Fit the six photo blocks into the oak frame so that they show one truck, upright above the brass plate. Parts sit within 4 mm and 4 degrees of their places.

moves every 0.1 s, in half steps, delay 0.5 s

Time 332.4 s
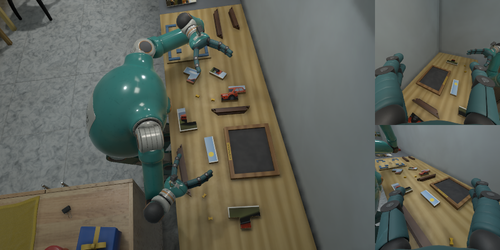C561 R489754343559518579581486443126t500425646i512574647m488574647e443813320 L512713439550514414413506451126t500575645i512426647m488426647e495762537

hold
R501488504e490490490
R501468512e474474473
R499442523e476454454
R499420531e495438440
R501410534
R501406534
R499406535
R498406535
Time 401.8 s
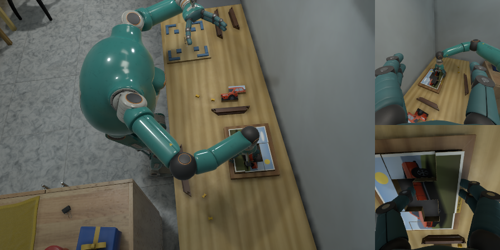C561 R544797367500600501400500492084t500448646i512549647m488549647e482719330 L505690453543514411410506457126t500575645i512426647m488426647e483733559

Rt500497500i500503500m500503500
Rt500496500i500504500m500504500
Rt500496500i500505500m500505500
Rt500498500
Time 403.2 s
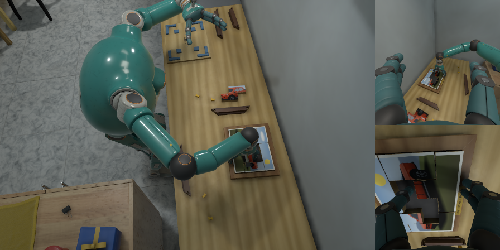C561 R544798367500600501400500492097t500442646i512556647m488556647e482719329 L505690453543514411410506457126t500575645i512426647m488426647e483733559

R557498508t500502500m500497500
R555500508t500504500i500498500m500498500
R557502510t500501500
R557504508t500506500i500495500m500495500
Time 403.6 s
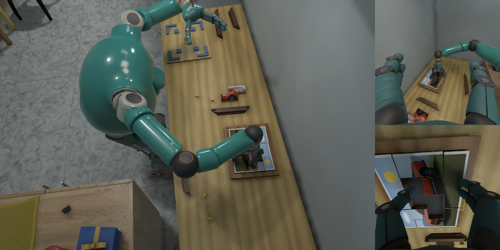C561 R549795368500600501400500492085t500447646i512550647m488550647e485719332 L505690453543514411410506457126t500575645i512426647m488426647e483733559

R557502508t500502500i500499500m500499500
R551506507t500506500i500496500m500496500
R532516505t500499500i500502500m500502500
R513524501t500499500
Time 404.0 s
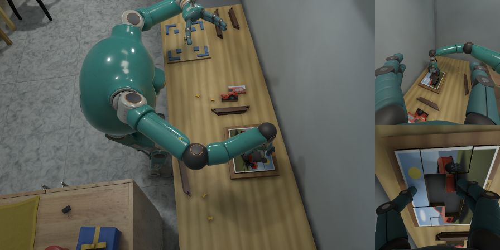C561 R560794370499600501400499492081t500449646i512546647m488547647e494723341 L505690453543514411410506457126t500575645i512426647m488426647e483733559

R502524498
R500516500
R504508501
R508504500
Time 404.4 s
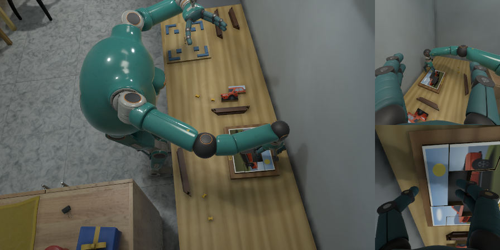C561 R573795372499600501400499492073t500454646i512544647m488544647e502727353 L505690453543514411410506457126t500575645i512426647m488426647e483733559

R508500500
R506500501
R504500501
R500500500
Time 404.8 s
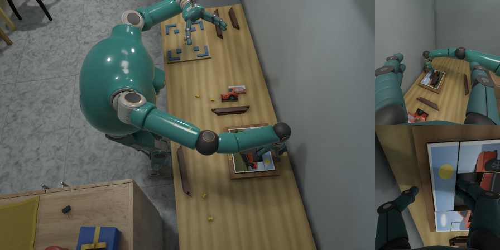C561 R575799372499600501400499492075t500453646i512545647m488546647e503729356 L505690453543514411410506457126t500575645i512426647m488426647e483733559

R492498500
R485500499
R489500498
hold
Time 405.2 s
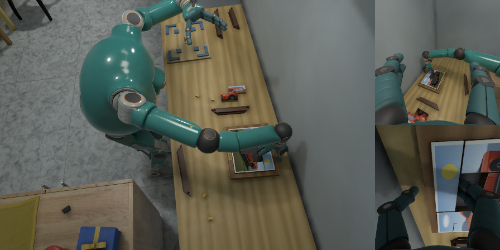C561 R577800372499600501400499492076t500453646i512546647m488546647e504730358 L505690453543514411410506457126t500575645i512426647m488426647e483733559

hold
R498494500
R498484502
R499472504498498498500
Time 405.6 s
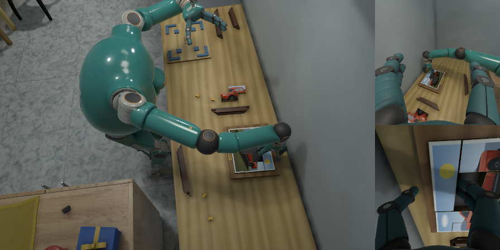C561 R576800372500600501400500492076t500453646i512546647m488547647e503729356 L505690453543514411410506457126t500575645i512426647m488426647e483733559

R496466509498494498500t500495500i500504500m500504500
R491462524494488499500t500487500i500513500m500512500
R485462544490480500500m500512500
R478468566485468499500e504468509
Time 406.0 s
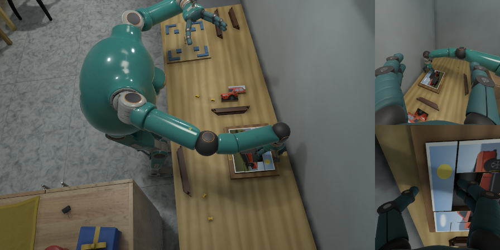C561 R575799372499600501400500492076t500453646i512546647m488547647e503729355 L505690453543514411410506457126t500575645i512426647m488426647e483733559

R471478580481460496500
R467488591478454493500
R462498596478450493500
R461500601479450490500
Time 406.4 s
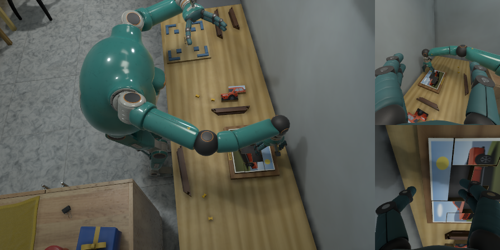C561 R573791376501600497401500486092t500445646i512554647m488554647e502725353 L505690453543514411410506457126t500575645i512426647m488426647e483733559

R461500601479450488500
R463500600481450486500
R462502598482450485500
R462502596482450483500
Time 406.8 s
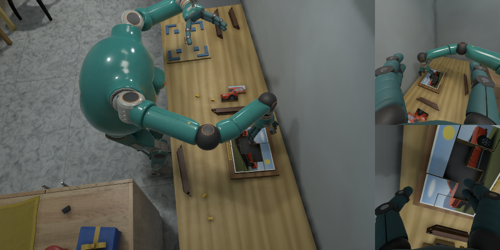C561 R567787393508598483410500456101t500440646i512559647m488559647e504719356 L505690453543514411410506457126t500575645i512426647m488426647e482733559

R460502597484450481500
R460502597486452481500e515494558
R460504597487452480500e511494561
R461506595489450478500
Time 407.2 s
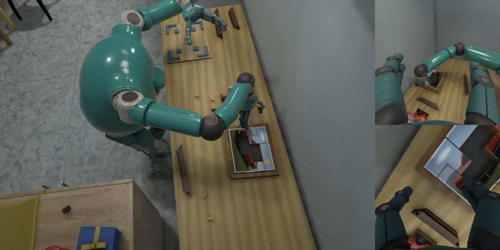C561 R559787415526593474433498425101t500440646i512559647m488559647e507718365 L505690453543514411410506457126t500575645i512426647m488426647e482733559

R463510592493450477500
R465518583494456481500
R473518572496464482500
R479520554499472486500
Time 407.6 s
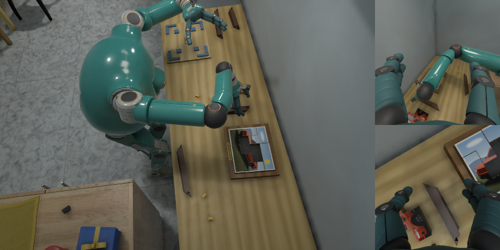C561 R551787436549584477465495406101t500440646i512559647m488559647e511717377 L505690453543514411410506457126t500575645i512426647m488426647e483733559

R485522534500480490500
R492514518501490494500
R497510507500496498500
hold
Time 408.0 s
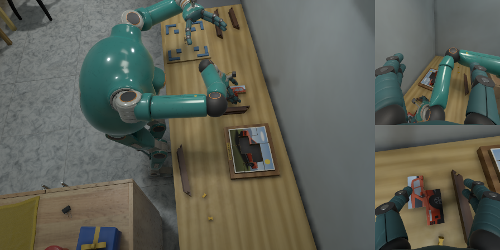C561 R543789456567574493498492400101t500440646i512559647m488559647e512719390 L505690453543514411410506457126t500575645i512426647m488426647e482733559

R500502500
hold
hold
hold
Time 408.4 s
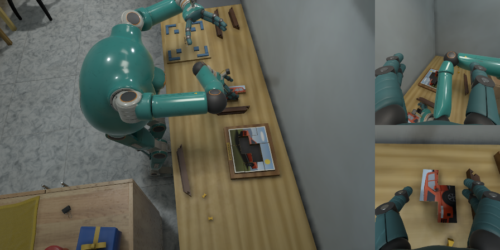C561 R540793463572569501510491401101t500440646i512559647m488559647e512722395 L505690453543514411410506457126t500575645i512426647m488426647e482733559

R505512497
R509524494
R507530496
R502526500t500504500i500496500m500496500
R500520500t500508500
R500512500t500503500i500498500m500498500
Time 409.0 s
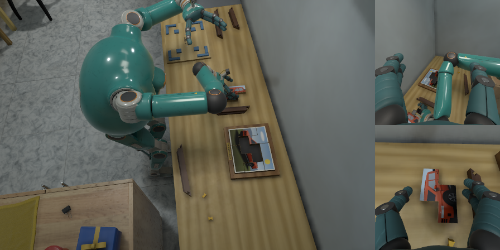C561 R540794463572569501510491401101t500440646i512559647m488559647e512722396 L505690453543514411410506457126t500575645i512426647m488426647e482733559

R500506500t500505501i500496501m500496501
Rt500512501i500490501m500490501
Rt500500501i500498500m500498500
Rt500503500i500496500m500495500
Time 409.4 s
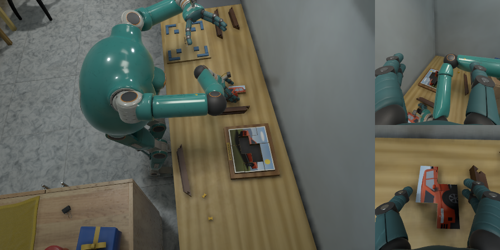C561 R542799462572569501510491401100t500441646i512558647m488558647e512726395 L505690453543514411410506457126t500575645i512426647m488426647e482733559

Rt500512499i500491500m500488500
Rt500520499i500485500m500484500
Rt500518499m500484500
Rt500521497i500488498m500477498
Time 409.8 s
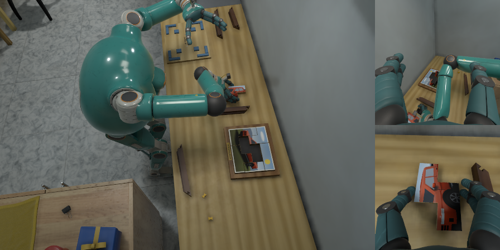C561 R542801462572569501510491401086t500449646i512552647m488552647e512727396 L505690453543514411410506457126t500575645i512426647m488426647e482733559

Rt500515498i500495499m500479499
Rt500509499i500501500m500483500
R500498500t500503499i500508500m500486500
R500490500t500502499i500509500m500488500
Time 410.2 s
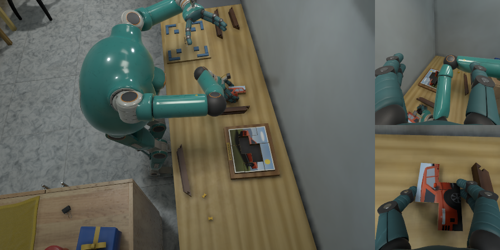C561 R542801462572569501510491401078t500452646i512542647m488552647e512727396 L505690453543514411410506457126t500575645i512426647m488426647e482733559

R500480500t500502500i500507500m500490500
R501468496500502500500t500502500i500505500e503472495
R501458487500506500500t500502500i500504500m500493500
R504454472500516500500
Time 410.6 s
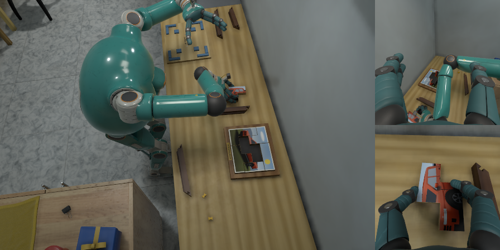C561 R542801462572569501510491401073t500454646i512534646m488554647e512727396 L505690453543514411410506457126t500575645i512426647m488426647e482733559

R507454456500526500500i500502500
R511466436500536500500t500503500
R513480419498544500500t500502500i500501500m500495500
R513490409498550500500i500501500
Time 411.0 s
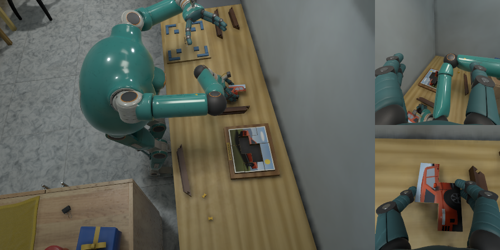C561 R542797462572569501510491401080t500450645i512542647m488552646e512724395 L505690453543514411410506457126t500575645i512426647m488426647e482733559

R514498407500552500500
R516500406500552500500i500501500
R516500404498552500500e495500466
R516500404498552500500e495496468
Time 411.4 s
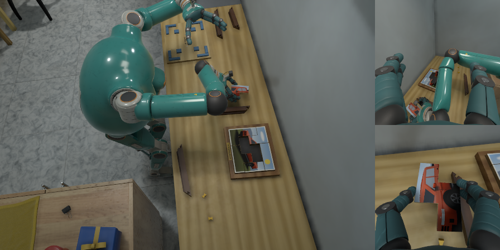C561 R543787452571569488492491401082t500449645i512545647m488551646e512719391 L505690453543514411410506457126t500575645i512426647m488426647e483733559

R516500406500552500500e494482473
R516502404500552500500e494482473
R518496406500552500500t500503500e493474477
R516504404498552502500e494488475
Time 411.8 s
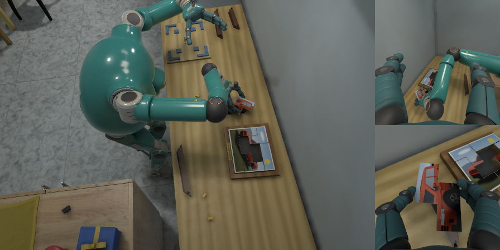C561 R546786431561569463455492411082t500449645i512546647m488551646e512720383 L505690453543514411410506457126t500575645i512426647m488426647e483733559

R518502406500552500500e494500471
R515510411500546500500t500504500
R515508421498540498500i500499500m500495500
R509514441498532500500
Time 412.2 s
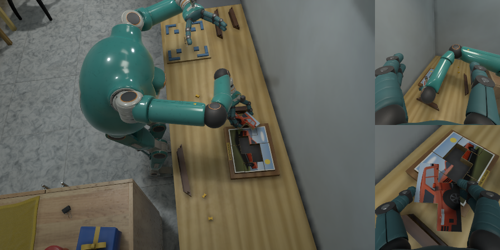C561 R550786410542569442424492435083t500449645i512546647m488551646e510717376 L505690453543514411410507457126t500575645i512426647m488426647e482733559

R507512459500522500500
R504510479500512500500
R502506491
hold
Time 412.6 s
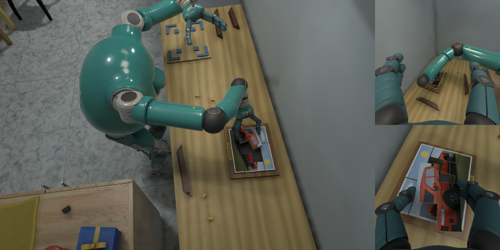C561 R553787389517570431406491468082t500449645i512546647m488551646e509716370 L505690453543514411410506457126t500575645i512426647m488426647e483733559

R500500500i500501500
Rt500503500
hold
R500500500
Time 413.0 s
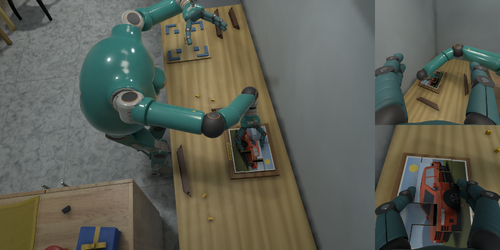C561 R554790379504570428401491486082t500449645i512545647m488551646e508719368 L505690453543514411410506457126t500575645i512426647m488426647e483733559

hold
hold
R502502502502500498500
R507506503502498498500
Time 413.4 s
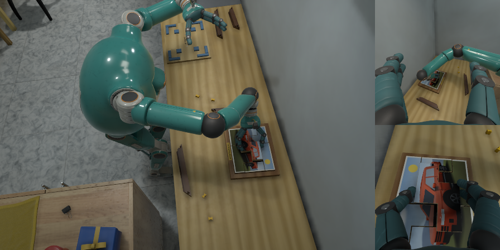C561 R554790379504569428401491486082t500449645i512546647m488551646e508719368 L505690453543514411410506457126t500575645i512426647m488426647e483733559

R506508501502498498500
R502508502
R500506500
R500506500
R500506500
R500508500
R500506500
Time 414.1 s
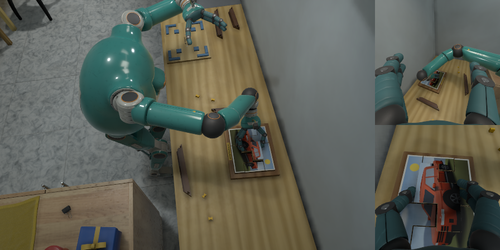C561 R555791379506570429401492485082t500449645i512546647m488551646e509720368 L505690453543514411410506457126t500575645i512426647m488426647e483733559

R500504500
hold
hold
hold
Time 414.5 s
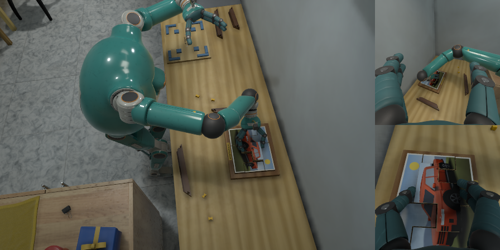C561 R555793379506570429401493485082t500449645i512546647m488551646e509721368 L505690453543514411410506457126t500575645i512426647m488426647e483733559

Rt500502500m500498500
Rt500501500m500500501
Rt500498500i500502500m500501500
Rt500497500i500503500m500502500
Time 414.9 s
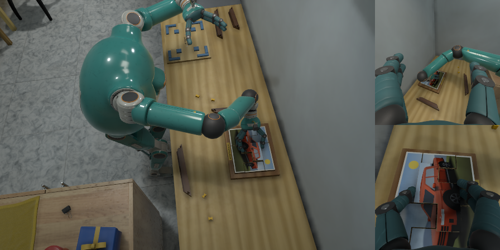C561 R555794379506570429401493485082t500449645i512546647m488551646e509721369 L505690453543514411410506457126t500575645i512426647m488426647e483733559

Rt500495500i500507500m500504500
Rt500495500i500509500
Rm500503500
hold
hold
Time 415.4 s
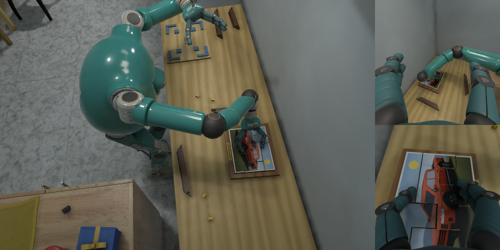C561 R555794379506570429401493485084t500448645i512547647m488552646e509721369 L505690453543514411410506457126t500575645i512426647m488426647e483733559

hold
hold
hold
hold
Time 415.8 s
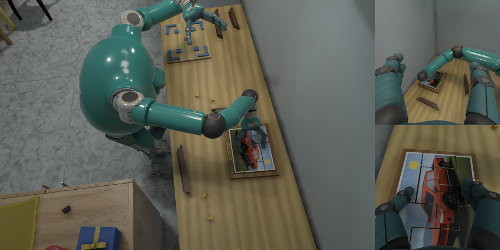C561 R555794379506570429401493485096t500443645i512556647m488556646e509721369 L505690453543514411410506457126t500575645i512426647m488426647e483733559

hold
R498498500500500492500
R497496503503500485500
R497494503504500483500
R498496500502500483500
R502498502502500489500
R508500500
R510502500
R508502500m500499501
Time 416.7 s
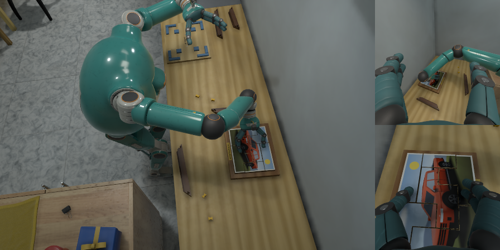C561 R555793380510570430401498485096t500443645i512556647m488556646e508721367 L505690453543514411410506457126t500575645i512426647m488426647e483733559

Rm500498501
R500502500m500497501
R491502498500500498500m500496501
R485502497m500496501
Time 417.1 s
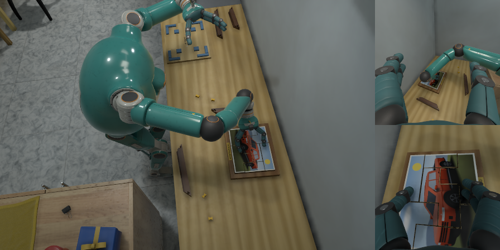C561 R556793380515571431401507485097t500443645i512556647m488557646e507720365 L505690453543514411410506457126t500575645i512426647m488426647e482733559

R487502499
hold
hold
Rm500503499
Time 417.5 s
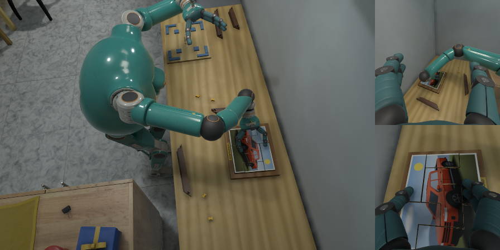C561 R556793380515571431401506485097t500443645i512556647m488559646e508720366 L505690453543514411410506457126t500575645i512426647m488426647e483733559

Rm500504499
Rm500505499
R500502498m500505499
R500500498m500505499
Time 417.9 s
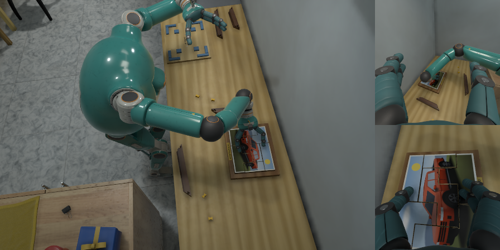C561 R554793380515570431401507485095t500443645i512556647m488553647e507720365 L505690453543514411410506457126t500575645i512426647m488426647e482733559

R500498498
R498494500m500503500
R498490500500498500500t500497500i500504500m500503500
R492484500500496500500t500488500i500512500m500510500
R482480502500492500500t500490501i500512500m500510501
R470474503498486502500t500492500
R460468503498480502500m500502500
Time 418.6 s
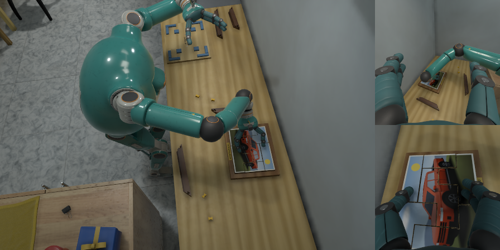C561 R554793380515570431401507485097t500443645i512556647m488557646e507720364 L505690453543514411410506457126t500575645i512426647m488426647e483733559

R449464503498474502500
R439462503499470504500t500499500
R431460505499468504500e471458461
R429462505499468504500
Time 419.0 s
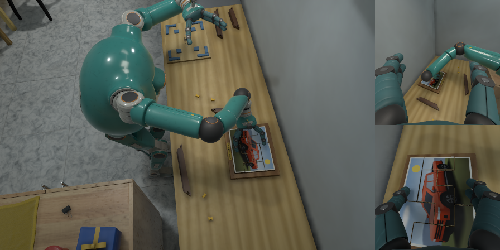C561 R552789380518570431402507481116t500433645i512566647m488567646e506717362 L505690453543514411410506457126t500575645i512426647m488426647e483733559

R435466504497470505500
R441472503497472505500
R454476504499476504500
R464480504498482502500
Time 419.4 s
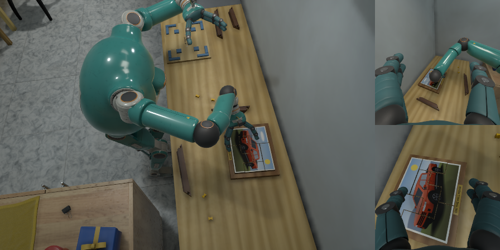C561 R542782380529570435407505463122t500430645i512569647m488569646e502710354 L505690453543514411410506457126t500575645i512426647m488426647e483733559

R476486501498490500500
R486492501500494500500
hold
R498500500
